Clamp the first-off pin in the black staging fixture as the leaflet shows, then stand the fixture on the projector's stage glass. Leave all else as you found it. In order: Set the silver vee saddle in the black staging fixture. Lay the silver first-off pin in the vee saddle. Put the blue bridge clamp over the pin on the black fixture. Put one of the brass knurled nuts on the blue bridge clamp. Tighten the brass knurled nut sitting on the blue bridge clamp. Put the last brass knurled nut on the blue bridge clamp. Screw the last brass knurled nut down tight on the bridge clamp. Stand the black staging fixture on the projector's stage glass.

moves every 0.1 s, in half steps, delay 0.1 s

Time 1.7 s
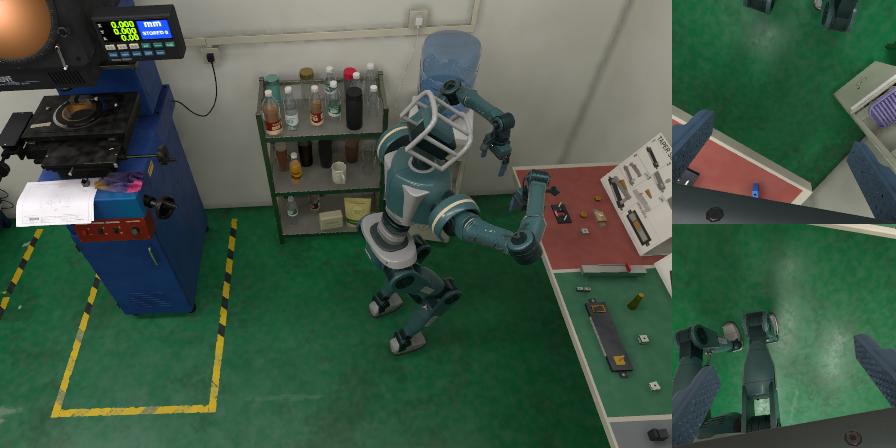C550 R662865550500600500539500408110e634811480 L647858616500600500460500592110e613816682

hold
B500499499
B502497497
B503494494
B505490491
B506486488
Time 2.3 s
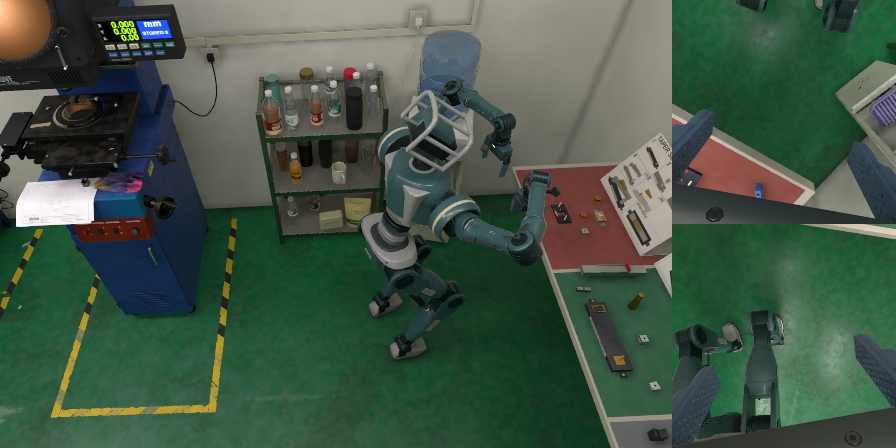C550 R663865549501600500538500407110e635811479 L649858614500600500461500592110e615816681

B508483485
B509481482
B510478480
B512475477
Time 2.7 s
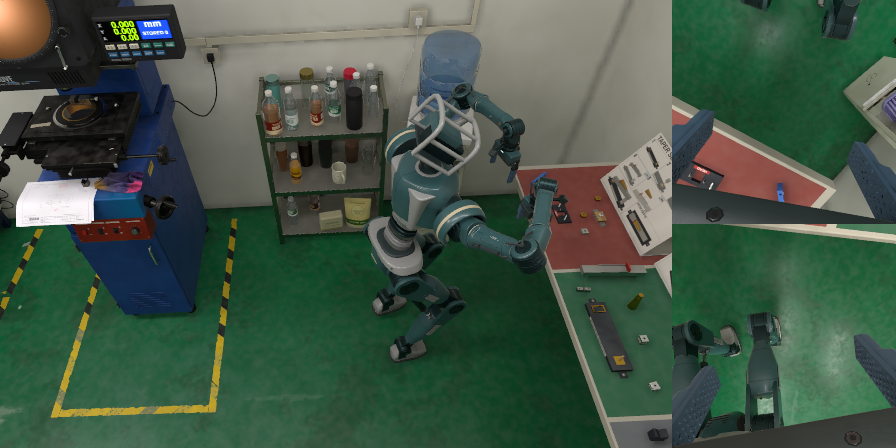C550 R667865539501600500534500406110e635811471 L655858606500600500465500594110e624816674

B513472475
B514469473
B514467471
B515466468
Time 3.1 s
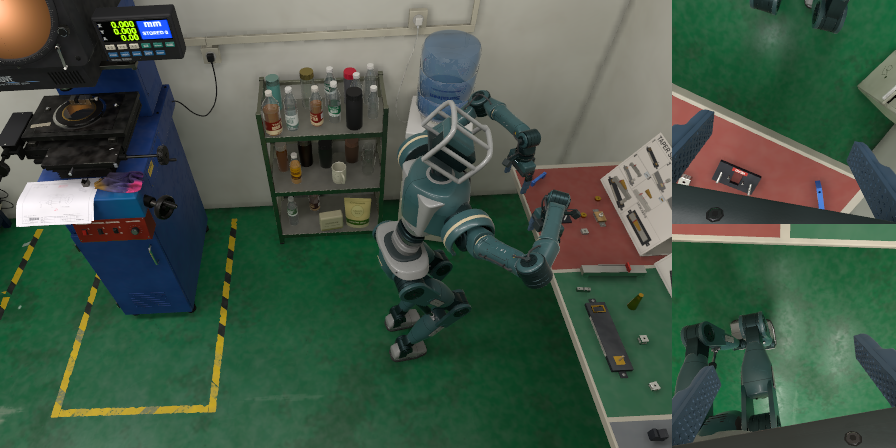C550 R672865523500600500527500404110e636811457 L666858590500600500472500596110e640816660

B516464467
B517463466
B518461465
B518461464
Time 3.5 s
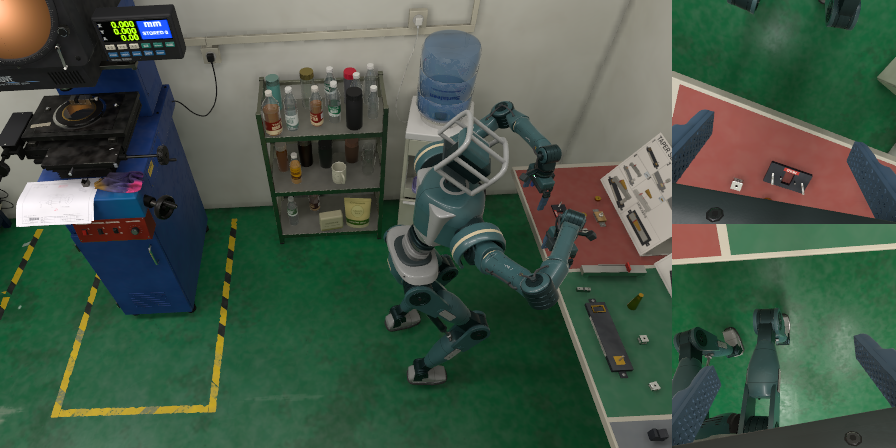C550 R678865502501600500517500402110e635811439 L678858569500600500481500598110e659816641

B518460464
B518459463
B518459464
B518459463
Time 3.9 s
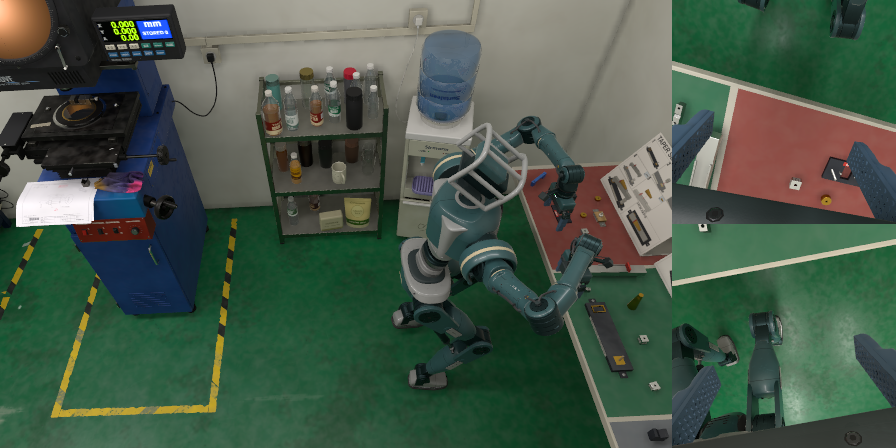C550 R682865477500600500507500400110e633811419 L689858544500600500492500600110e678816618

B518460464
B517461465
B517462466
B516463466
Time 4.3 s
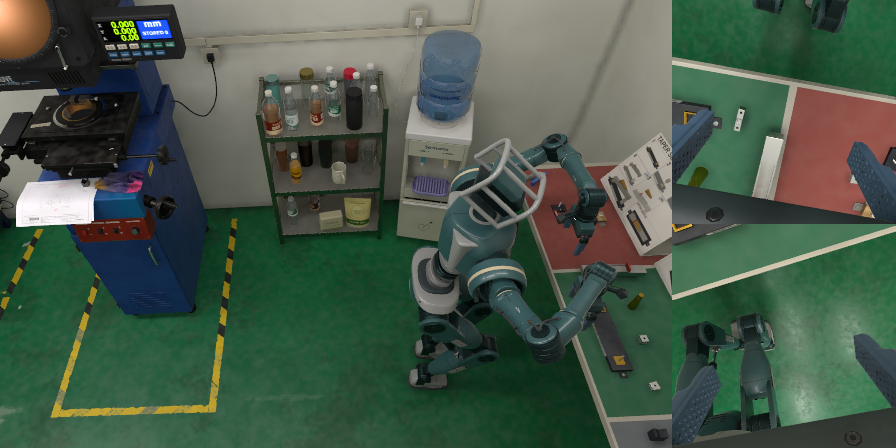C550 R683865452500600500496500400110e628811400 L697858517500600500503500600110e694816592

B516465468
B515467470
B514469472
B513471474
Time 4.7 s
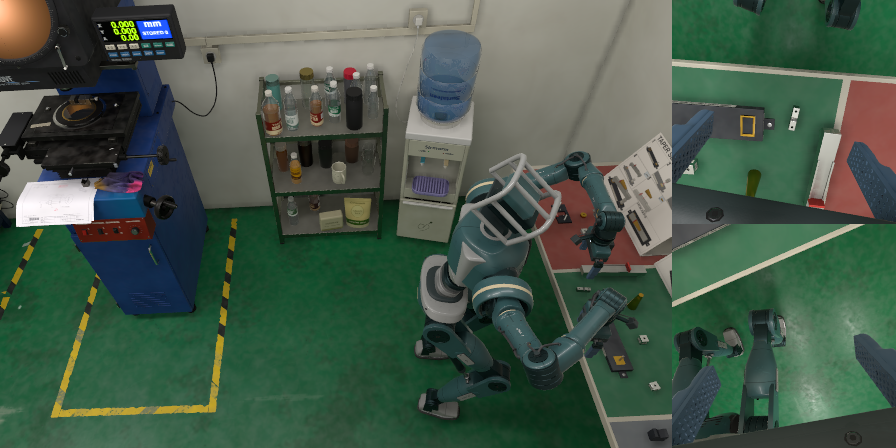C550 R681865429500600500486500401110e622811383 L702858493500600500512500599110e706816568

B512474476
B511477478
B510480481
B508482484
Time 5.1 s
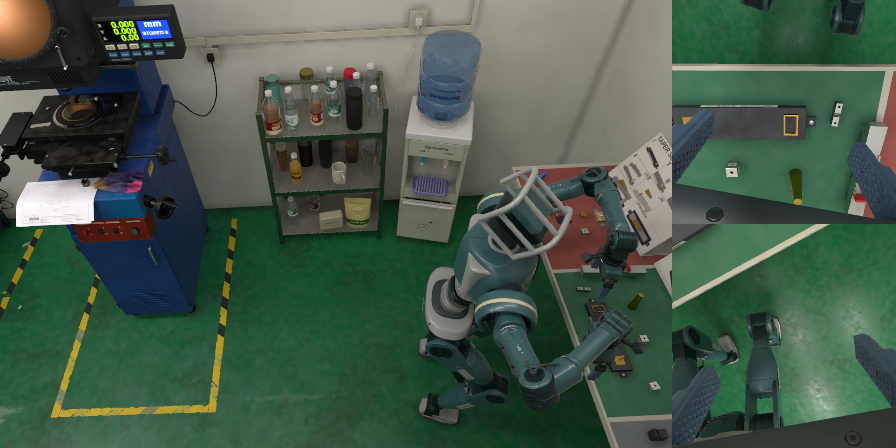C550 R679865413500600500479500402110e616811371 L704858475500600500520500598110e713816549

B507485487
B505488490
B504492493
B502496495
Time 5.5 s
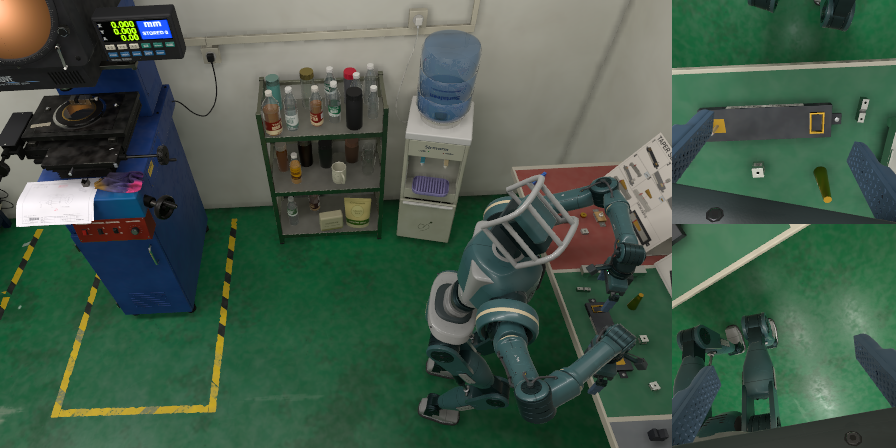C550 R677865403500600500475500403110e612811364 L705858464500600500524500597110e717816538

hold
hold
hold
hold
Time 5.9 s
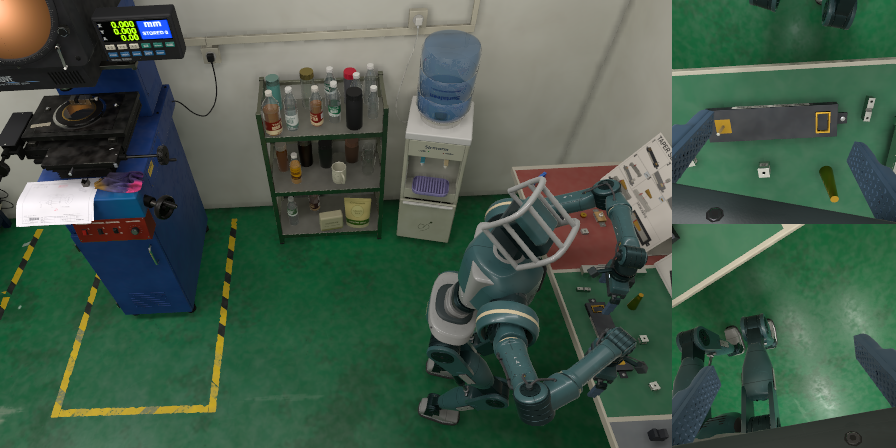C550 R676865402500600500474500403110e611811363 L705858462500600500525500597110e718816536

R465498485500512500500 L507520517500498500460
R431496470500524500500 L514540538500496500460
R414496464502528500500 L520558556500494500460
R420496467502526502500 L526568565500492500460
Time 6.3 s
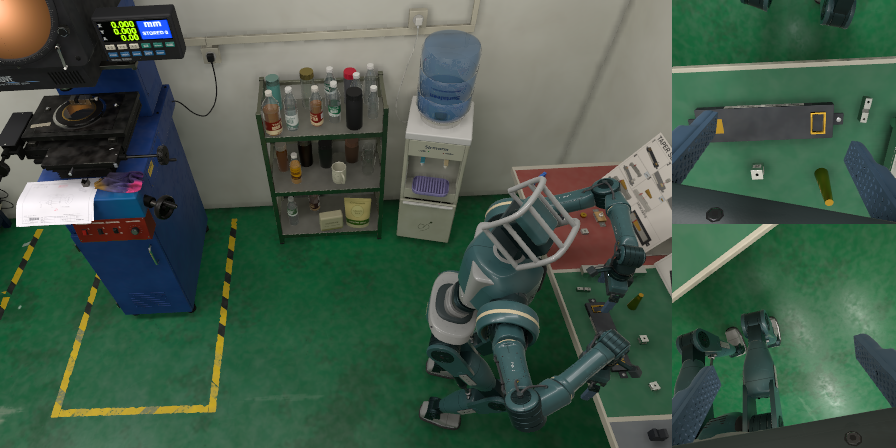C550 R669864398501600499466500406110e605820360 L706862466500600500523500597100e719819540

R452498479500518502500 L528576571500492500460
R483500492 L527576571500492500462
L527576571500492500500e495538574
L527574571502492500500
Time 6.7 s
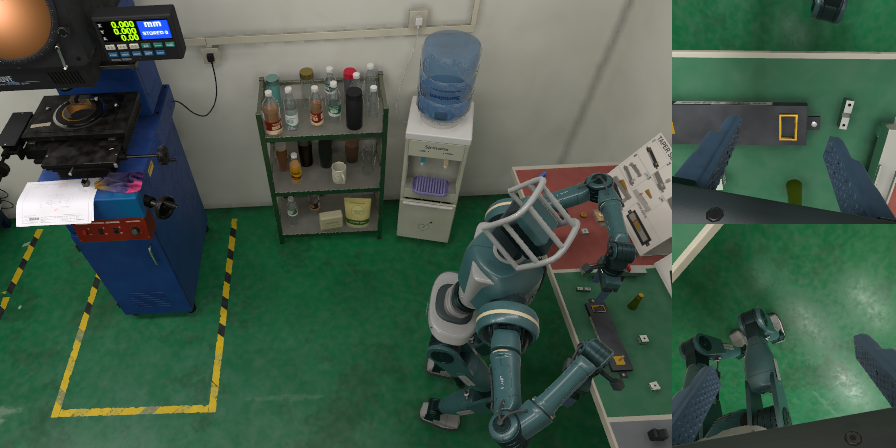C550 R659863394501600500454501411110e601840355 L712877481500600499517501598064e721828556

L527572571502494500500
L527572571500494500500
L525560563500494500500
L519542550500494500500
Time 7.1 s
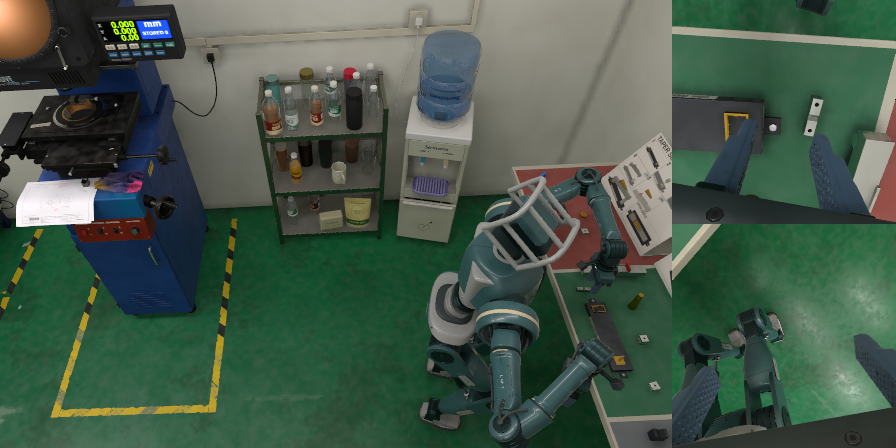C550 R658864394500600500454500411110e601840355 L718893496500600500512500599044e718837572

L510520527
L503506510
hold
hold
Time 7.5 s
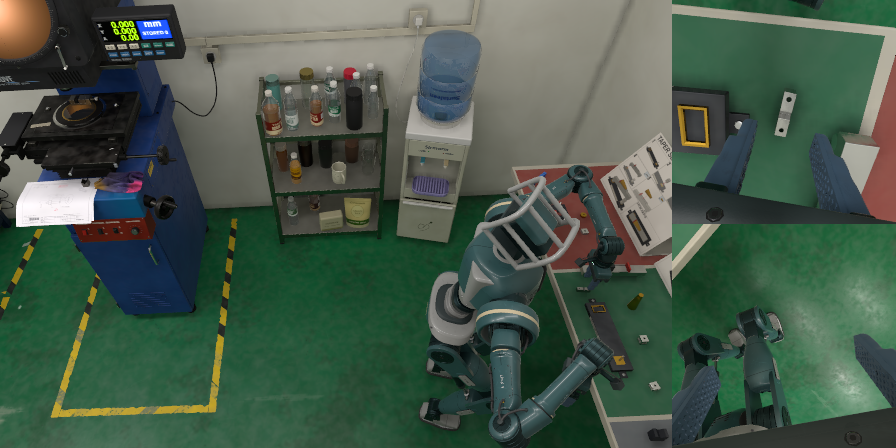C550 R658863394500600500454500411110e601840355 L721899503500600500510500600044e715841579

hold
L500530500502500500483
L498560500
L498562500500500502500
L498544500
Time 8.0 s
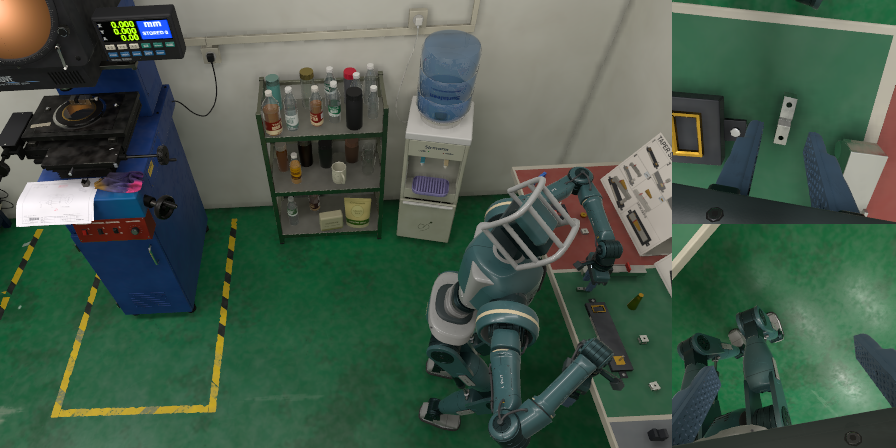C550 R658864394500600500454500411110e601840355 L721905503500600501510499600030e716844578

L500528500
L500516500
L500506500
hold
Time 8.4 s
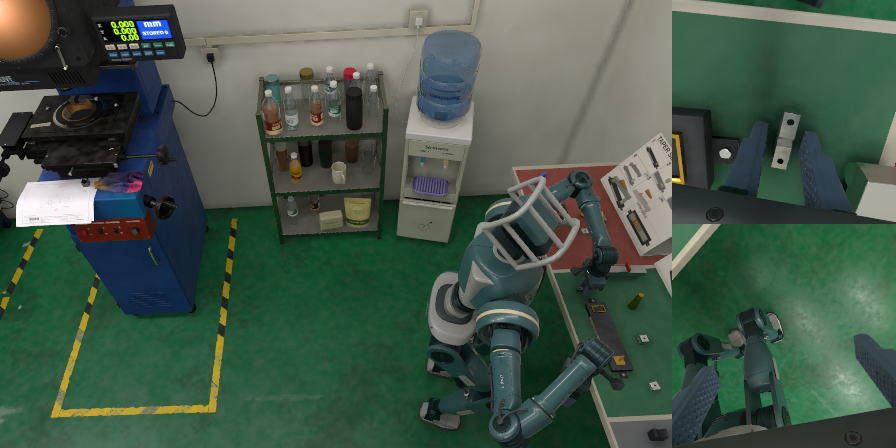C550 R658863394500600500454500411110e601840355 L721912503500600500510500600027e716847578

hold
L500500500500500500473
hold
hold
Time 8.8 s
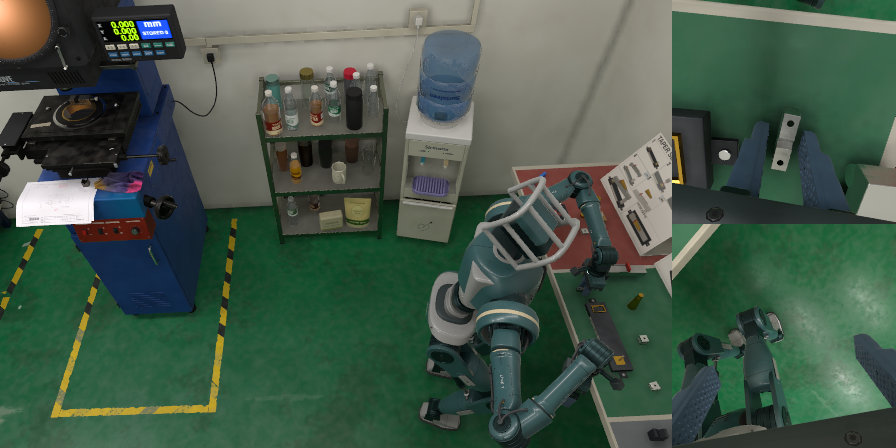C550 R658863394500600500454500411110e601840355 L721912503500600500510500600021e716847578

hold
hold
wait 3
L500486502e498486502
L501466504500496500500
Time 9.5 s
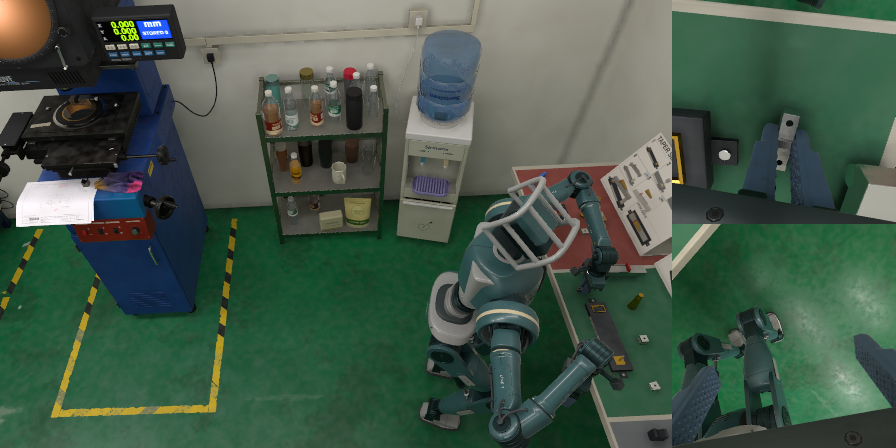C550 R658863394500600500454500411110e601840355 L721912503500600500510500600011e716847578

L501440510500484500500
L503420518500472500500
L504416526500466500500
L505420532502464500500
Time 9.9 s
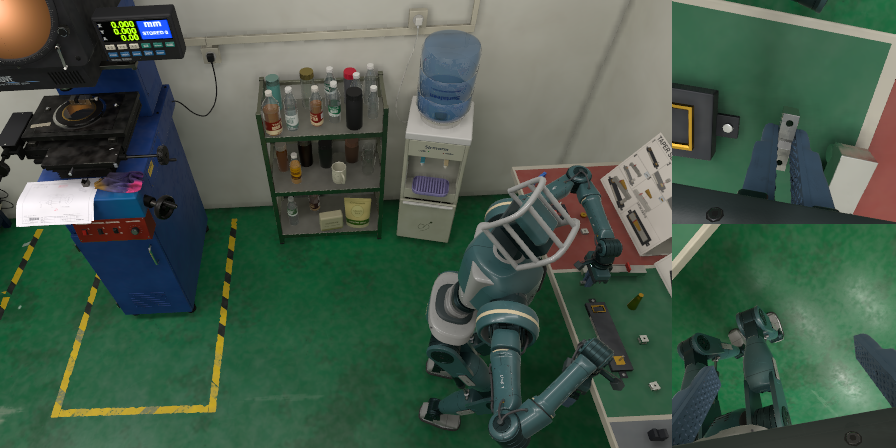C550 R658863394500600500454500411110e601840355 L721901505500600500499500600011e714841580

L510436541502464500500
L518452552500464500500
L524474565500464500500e461494548
L527486575500466500500
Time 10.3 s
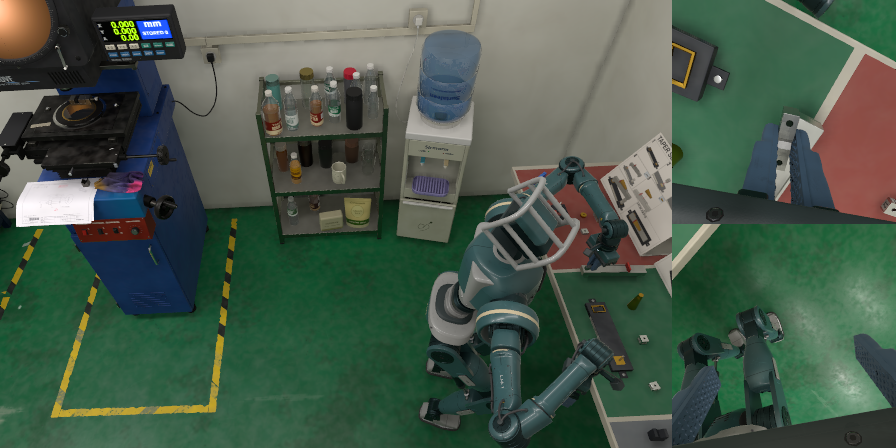C550 R658864394500600500454500411110e601840355 L723886514500600500472500596011e708837588

L524496583500466500500
L521500588500464500500
L513500589502464500500
L505500588502464500500
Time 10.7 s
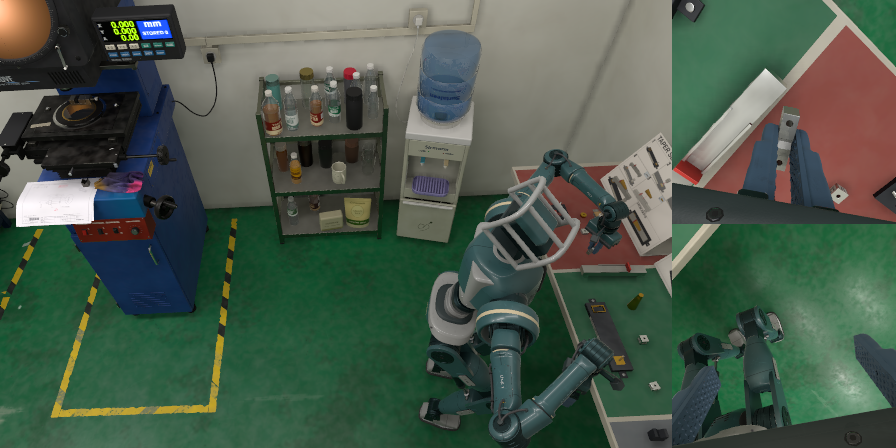C550 R658863394500600500454500411110e601840355 L729885531500600499448500585011e698839600

L497500589502464500500
L495500592500464500500
L495500592500466500500
L495500592502466500500
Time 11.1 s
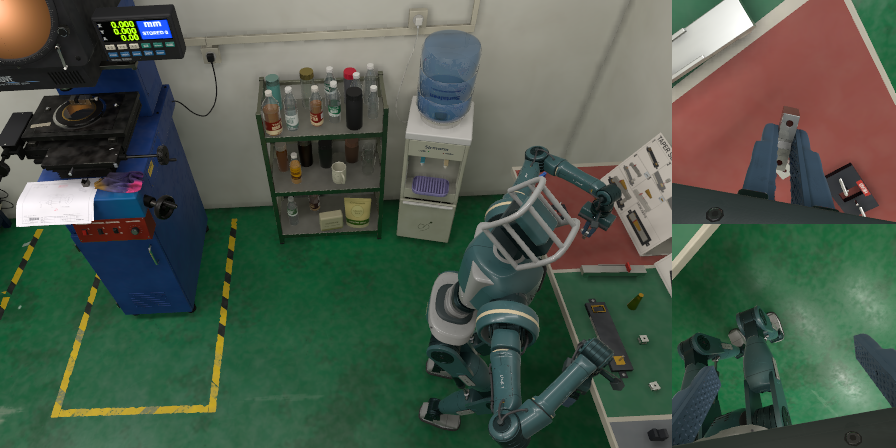C550 R658863394500600500454500411110e601840355 L729885551500600500427500568011e684844610

L495500592502464500500
L495500592500464500500
L495500592500464500500
L497500591502464500500
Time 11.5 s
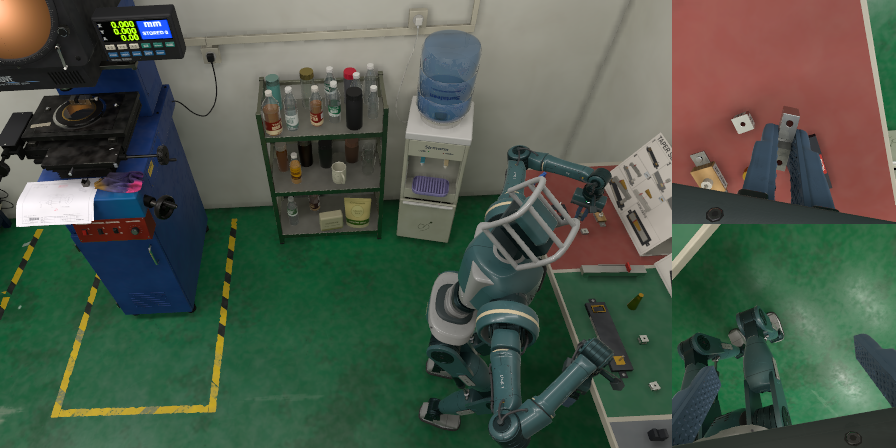C550 R658863394500600500454500411110e601840355 L728885571500600500412500547011e670848616

L498510585502464500500e458516506
L499522577500464500500e462518505
L499544563500464500500e466514505
L501560546502466500500e476510501
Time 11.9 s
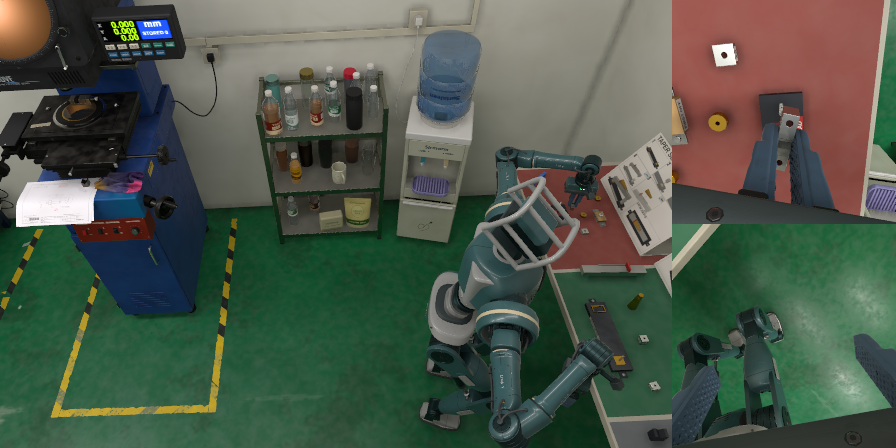C550 R658864394500600500454500411110e601840355 L728887589500600500402500522011e660851618

L501564532502472500500
L501552522500478500500
L500530512500486500500
hold
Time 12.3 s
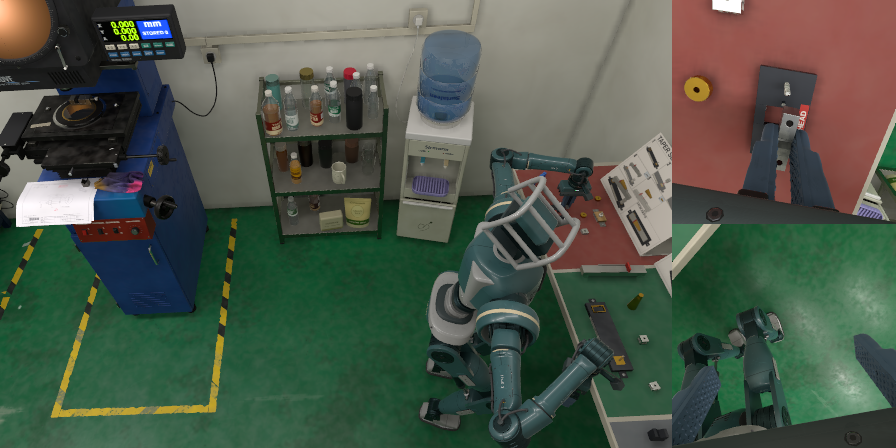C550 R658863394500600500454500411110e601840355 L728900597500600500400500501011e656853619

hold
hold
L500500500
L500502500
L500506500
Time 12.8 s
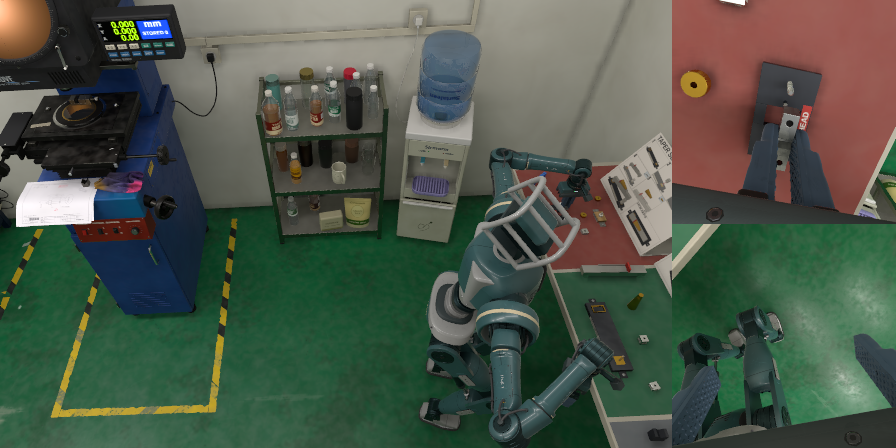C550 R658863394500600500454500411110e601840355 L728901597500600500400500498011e655853619

L500508500498500500500
L500510502
L500510502
L502510500
